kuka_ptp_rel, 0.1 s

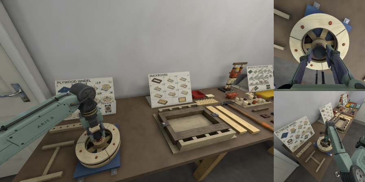R joints -82 103 70 123 -112 -99 113, 582 116 111, 0 -1 -100, 38 -92 0, 39. Torso joints 579. Base. Camera 245 -19 535, 85 -19 -49, -21 -98 0

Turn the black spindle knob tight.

PTP_REL {A1 0.61, A2 -1.37, A3 -0.56, A4 -0.05, A5 0.74, A6 -1.42, A7 11.65}
GRIP(30.7)
